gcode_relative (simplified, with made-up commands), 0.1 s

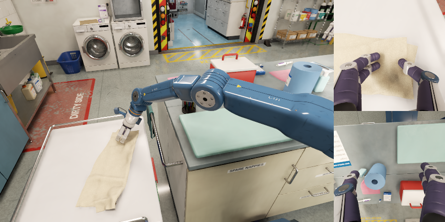R 546 -227 422, 0 0 -100, 0 100 0, 126, tips 0 -75 146, 12 74 147, -12 74 147. L 550 763 55, 6 49 -87, 94 -32 -12, 38, tips 0 27 145, 12 -28 146, -12 -27 147. Camera -136 678 676, 79 -15 -59, -21 -98 -3

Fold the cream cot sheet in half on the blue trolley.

T2 G91 G1 X0.0 Y0.0 Z0.0 A0.0 B0.0 C0.0 S33.7
T2 M100 (thumb) 0.0 -6.0 -0.7
T2 M100 (index) 0.0 5.4 -0.1
T2 M100 (middle) 0.0 5.4 -0.1
